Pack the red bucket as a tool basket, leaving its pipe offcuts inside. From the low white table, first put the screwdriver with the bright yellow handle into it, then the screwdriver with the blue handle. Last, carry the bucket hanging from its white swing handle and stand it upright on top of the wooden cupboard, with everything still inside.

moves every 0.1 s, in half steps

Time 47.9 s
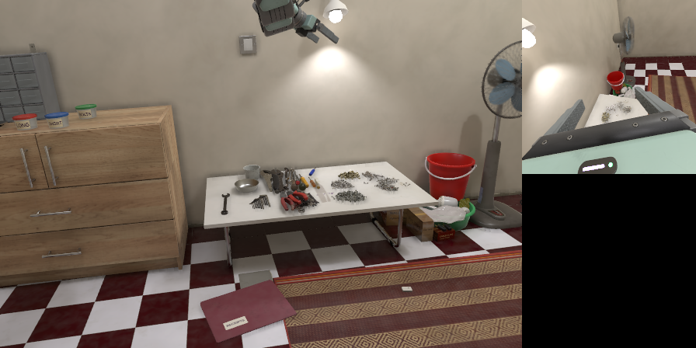C520 R566514677572553545552502414110e510493592

hold
hold
R498504499502500501500
R494508500504502505500
R487512499506504509500
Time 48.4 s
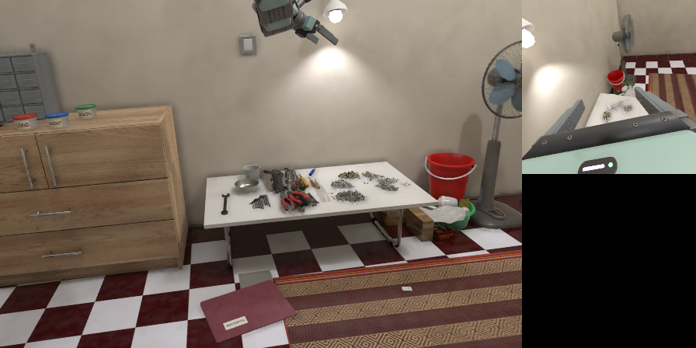C520 R565516677571554545551505414110e510494591

R482516501509506512500e496502493
R478522496512506515500e499504488
R474526497515508519500e495506483
R468530496519510524500e489506484
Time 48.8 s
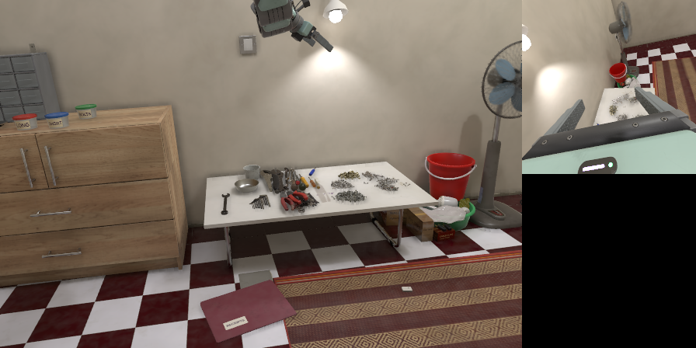C520 R560521676567558547545519413110e509495589

R462532496520512528500e489506482
R458536491521514530500e488506480
R454540490522518533500e485508477
R449544487525520537500e485508475
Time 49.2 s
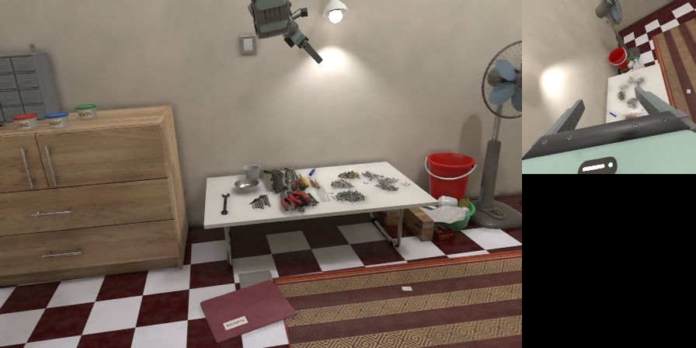C520 R551528675559564549527542413110e506496585

R444546486526522541500e484508471
R441546481527526545500e484506471
R437544482526530549500e482506472
R435544481526532551500e481506470
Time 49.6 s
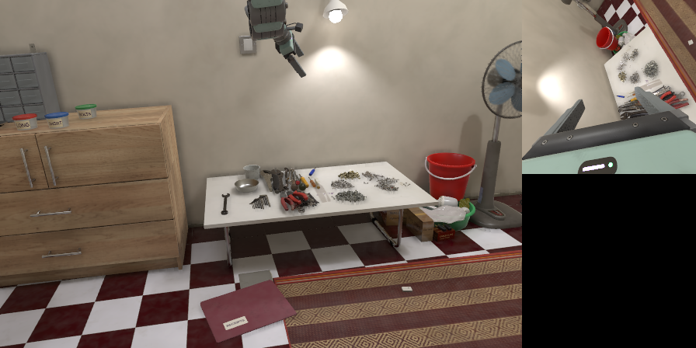C520 R538538671547571552493562422110e502497579

R432544477525536553500e480506466
R428544472524540556500e482506464
R428542470522542558500e481506462
R425540469521546561500e481504460
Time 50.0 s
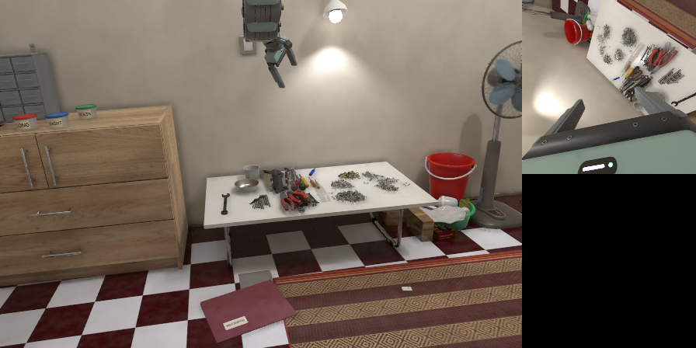C520 R523547665532578554447562442110e498499572

R426536466519550563500e481502460
R426532464517552564500e480500458
R427528462516556566500e480498458
R428522466514558567500e483498459
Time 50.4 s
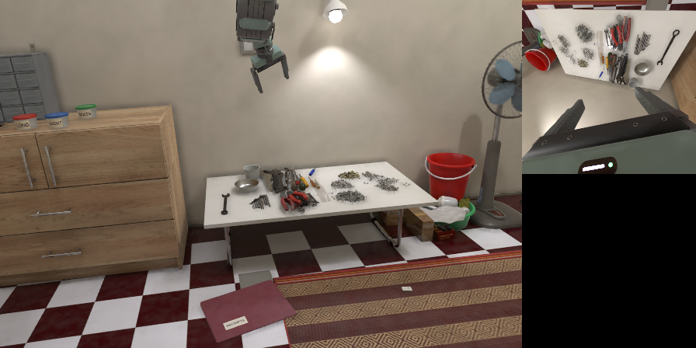C520 R507553658516582555408532479110e493499563

R430518465510560568500e483498459
R434516462508562568500e483496459
R438512461506564569500e484494457
R442506464504566567500e485492459
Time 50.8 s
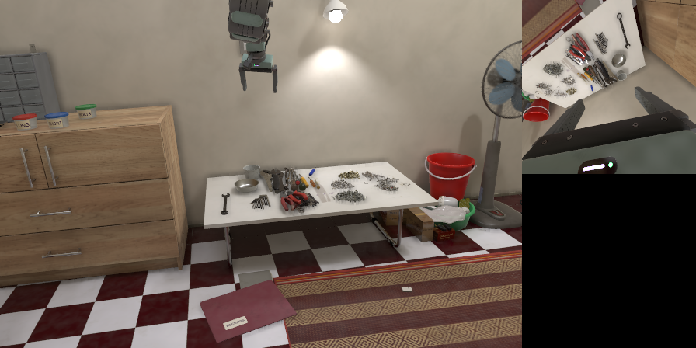C520 R494556650501583556404485525110e489498555

R447502465500566568500e485492461
R451502464498566567500e485492461
R455500465495568566500e485490461
R458496468493566566500e488490464
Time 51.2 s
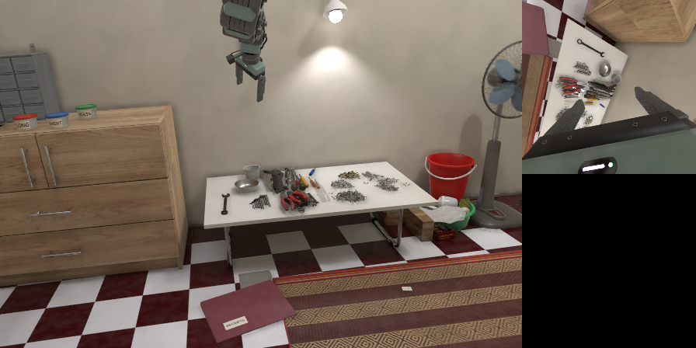C520 R484556643489581557444447564110e485496546

R465494470493566564500e486488464
R471494471492566562500e488488462
R474490474490564561500e490488465
R481488476489562559500e493488469
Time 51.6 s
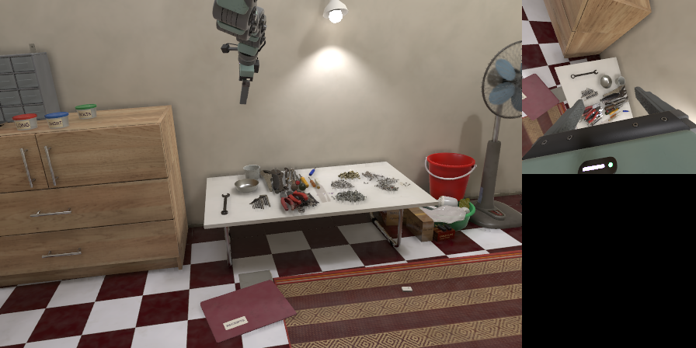C520 R478554637481578560506440580110e483493539

R485488477489560557500e492488471
R489490476488558555500e492486469
R492490479489556551500e493488473
R496488485488554549500e494488477
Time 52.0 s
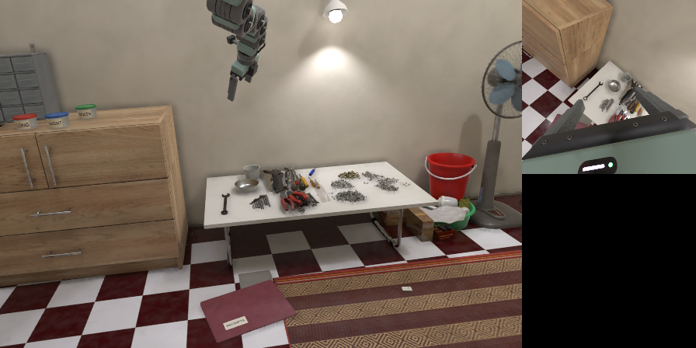C520 R475552632477575562559460570110e481490533

R500488485490550546500e494488477
R502490485489548542500e494486479
R503492482490544540500e494488479
R505492486492540538500e495490481
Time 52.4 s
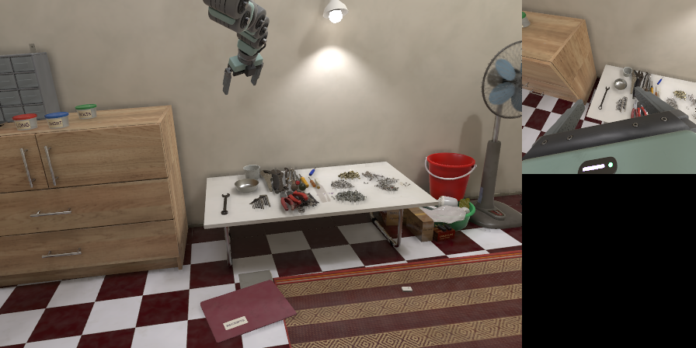C520 R476549629476572565588487546110e479488529

R505494486491536534500e496490485
R506492490491532529500e499494490
R506494492493528527500e501494487
R506496492496526522500e499496488
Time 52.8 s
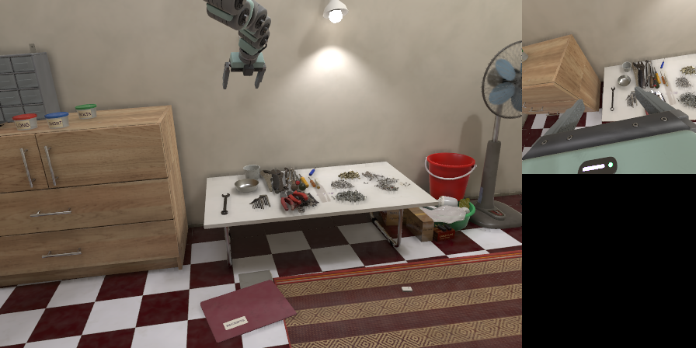C520 R477548627476570567596509525110e479486526

R507496494497522518500e495494491
R507496494496516516500e495494495
R503498495497512511500e497498497
R501500498498508507500
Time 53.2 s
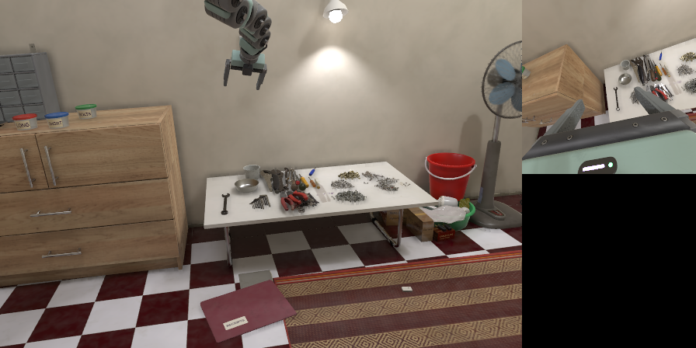C520 R478547626476569568597520514110e478485524

R501500498499504504500
hold
hold
hold
hold
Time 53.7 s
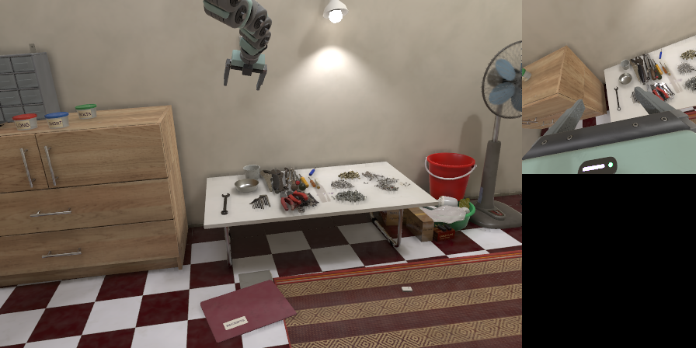C520 R478547626476569568597521513110e478485524

B502497500
B507491500
B513484500
B518477500
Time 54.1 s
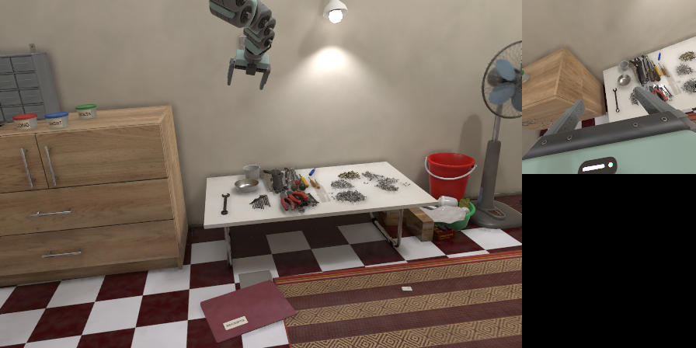C520 R483547630476569568597521513110e481485527

B523470499
B528464499
B533459499
B536454499
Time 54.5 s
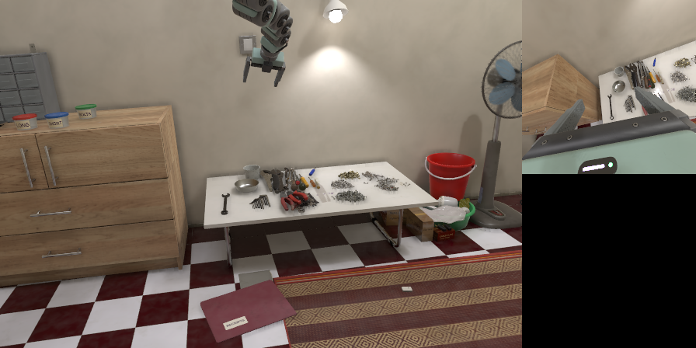C520 R498547645476569568597521512110e494485541

B538451499
B540448500
B542447500
B543446499
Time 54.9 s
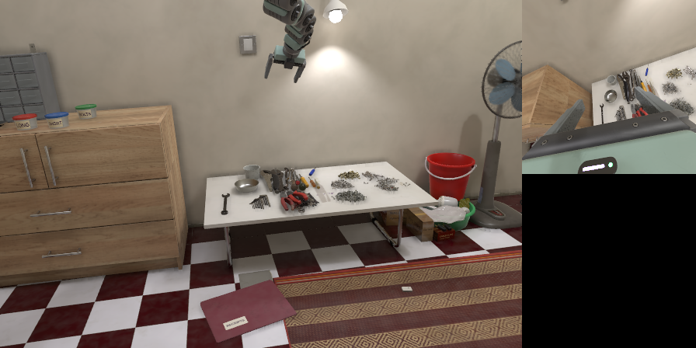C520 R519547665476569568597521512110e515485561

B542446499
B541447499
B540450499
B537453499
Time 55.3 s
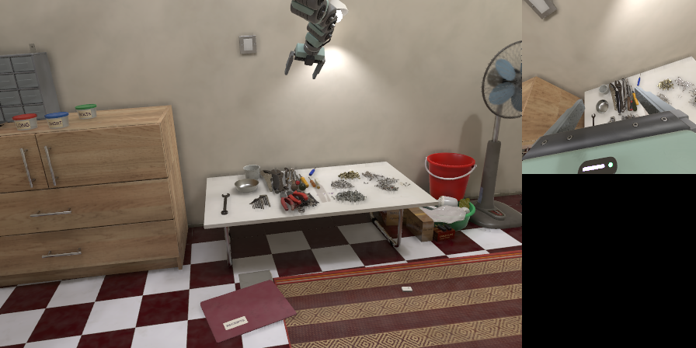C520 R540547685477569569597521512110e536485581

B534457499
B530462500
B525468500
B520474500
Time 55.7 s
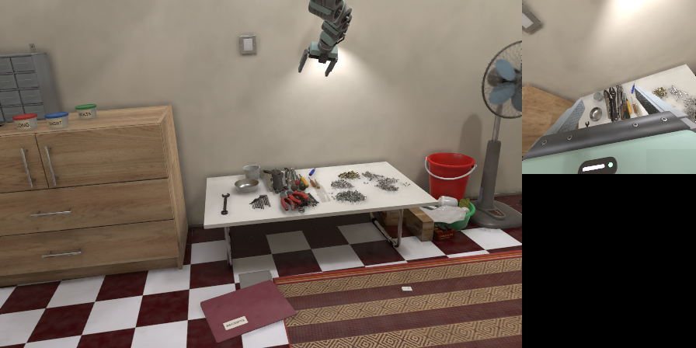C520 R555547699477569568597521512110e552485596

B515480499
B510487499
hold
hold
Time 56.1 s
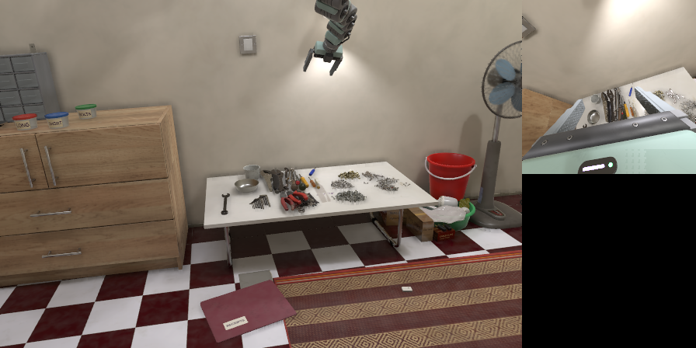C520 R559547703477569569597521512110e557485602

hold
hold
hold
R500502500
R500506500
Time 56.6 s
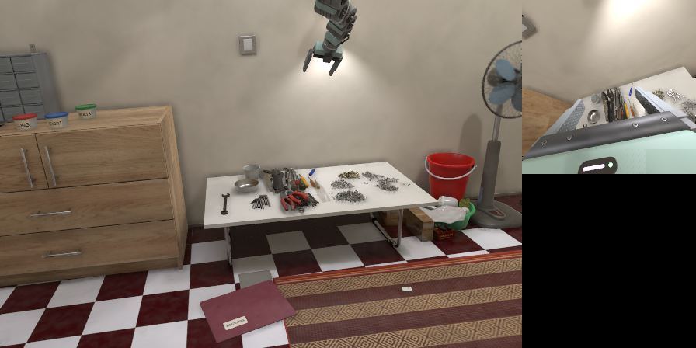C520 R559548703477569569597521512110e557485601

R500512500e500512500
R500518500e502520499
R502524499e502526499
R500532500e500532500
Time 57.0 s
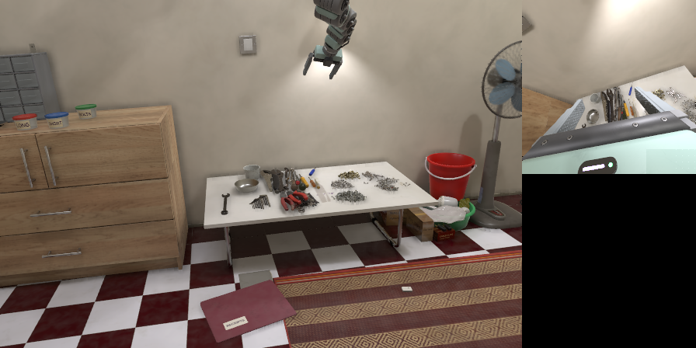C520 R559552703477569569597521512110e557489602

R500538500e498538501
R500544500e498544501
R502550499e498548501
R500552500e496550501
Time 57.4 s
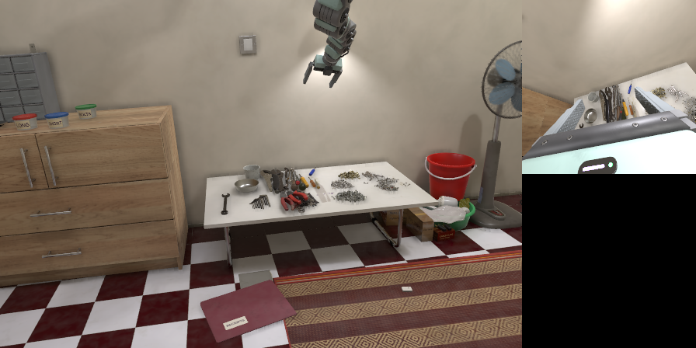C520 R559562703477569569597521512110e557498602

R500552500e497550503
R500542500e498542501
R500542500e500542500
R502542499e502544499
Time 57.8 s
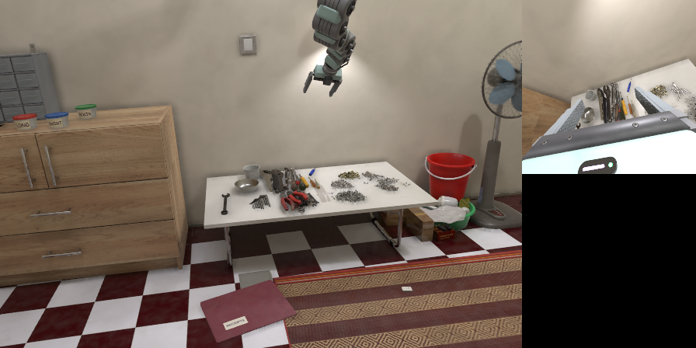C520 R559572703477569568597521512110e556507602

R500544500e500544500
R500544500e500544500
R500544500e500546500
R502544499e500546500
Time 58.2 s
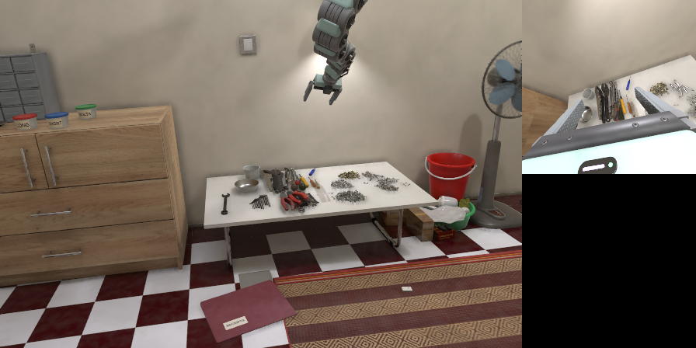C520 R559581703477569569597521512110e556517602

R500546500e500546500
R500548500e500548500
R500548500e500548500
R500548500e498548501
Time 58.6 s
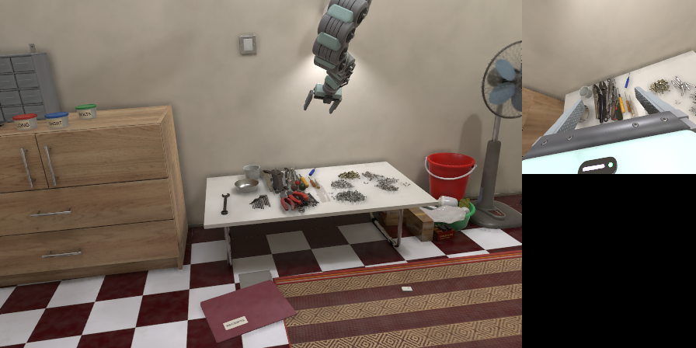C520 R559591703477569569597521512110e556527602

R500550500e499550502
R501542502e500544500
R500542500e502542499
R502542499e500542500
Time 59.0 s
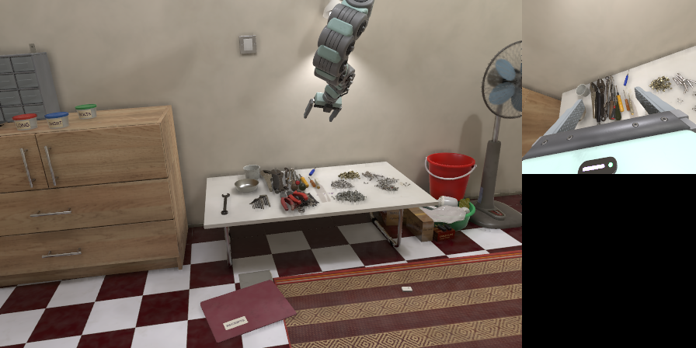C520 R559600703477569569597521512110e556536602

R500542500e500542500
R500544500e500544500
R502548499e499546498
R500548500e498548501
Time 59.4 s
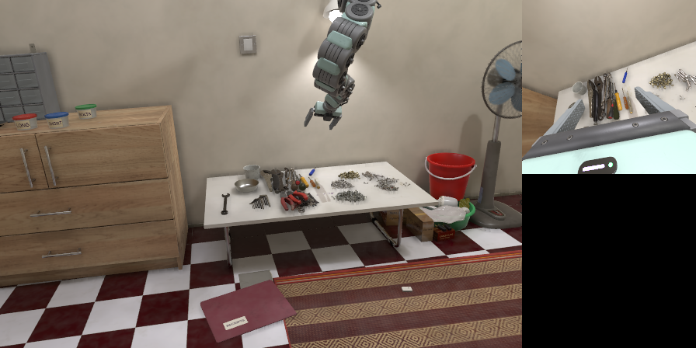C520 R559610703477569569597521512110e556546602

R500546500e500546500
R500544500e502544499
R500540500e500540500
R500540500e500540500
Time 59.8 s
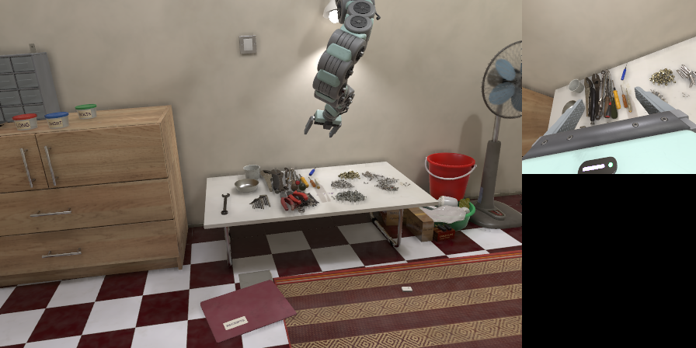C520 R559619703477569569597521512110e556555602

R500542500e500542500
R500542500e500542500
R500544500e500544500
R500546500e500546500
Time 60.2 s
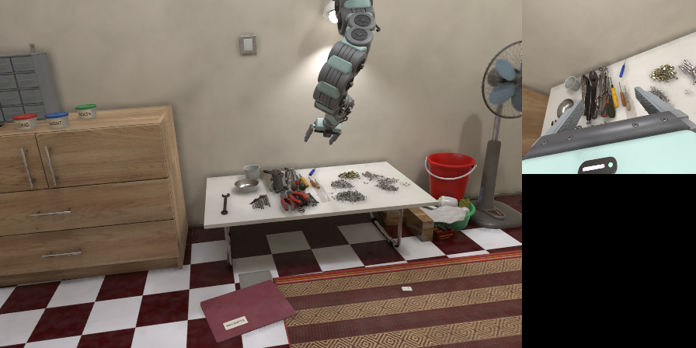C520 R559628703477569569597521512110e556564602

R500544500e500544500
R500544500e500544500
R500546500e498544501
R500544500e500544500
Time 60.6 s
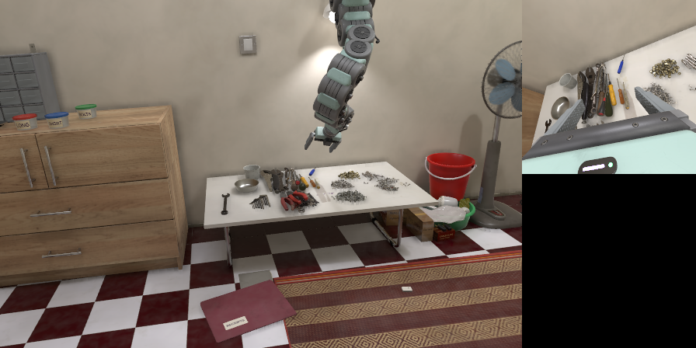C520 R559638703477569569597521512110e556573602

R500542500e502542499
R502536499e502538499
R500532500e502534499
R500526500e505530496
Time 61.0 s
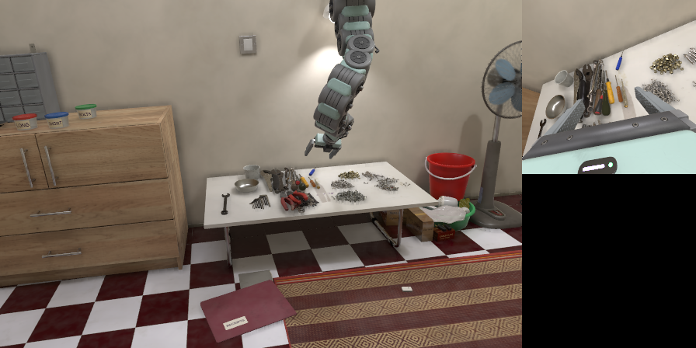C520 R559645703477569569597521512110e556581602

R500522500e507524496
R502516499
hold
hold
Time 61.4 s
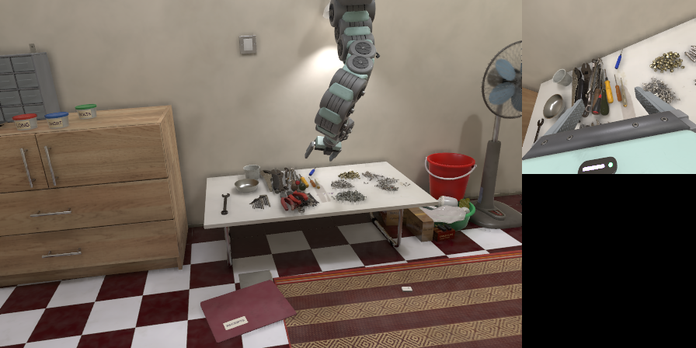C520 R559647703477569569597521512110e557585602

R499502498
hold
hold
hold
R500502500e500504500
